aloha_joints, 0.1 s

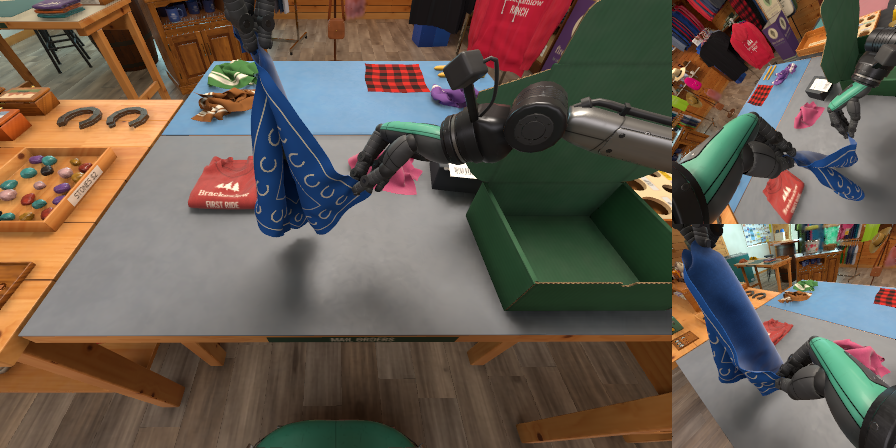R joints 89 63 -84 122 91 -37 52, 449 -33 218, -23 64 -73, 94 33 -1, 0, tips 14 41 125, 19 51 126, 4 49 125, -13 47 122, -28 49 109. L joints 126 47 -87 103 102 -74 24, 480 82 401, 0 0 -100, -79 61 0, 0, tips 14 -36 126, 25 -47 125, 3 -50 126, -13 -47 122, -27 -49 109. Torso joints 249. Base. Head 0 43. Camera 134 0 498, 65 0 -76, 0 -100 0
[2.204, 0.822, -1.511, 1.806, 1.773, -1.300, 0.412, 0.00, 0.014, -0.036, 0.126, 0.025, -0.047, 0.125, 0.003, -0.050, 0.126, -0.013, -0.047, 0.122, -0.027, -0.049, 0.109, 1.552, 1.095, -1.468, 2.122, 1.581, -0.650, 0.912, 0.00, 0.014, 0.041, 0.125, 0.019, 0.051, 0.126, 0.004, 0.049, 0.125, -0.013, 0.047, 0.122, -0.028, 0.049, 0.109, 0.249, 0.000, 0.000, 0.000, -0.001, 0.749]

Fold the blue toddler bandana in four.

[2.213, 0.864, -1.534, 1.872, 1.719, -1.308, 0.516, 0.00, 0.017, -0.063, 0.115, 0.019, -0.037, 0.120, 0.004, -0.042, 0.122, -0.013, -0.047, 0.122, -0.027, -0.049, 0.109, 1.633, 1.097, -1.464, 2.166, 1.464, -0.782, 1.021, 0.00, 0.017, 0.063, 0.116, 0.019, 0.038, 0.120, 0.005, 0.044, 0.122, -0.013, 0.047, 0.122, -0.028, 0.049, 0.109, 0.249, 0.000, 0.000, 0.000, -0.002, 0.749]
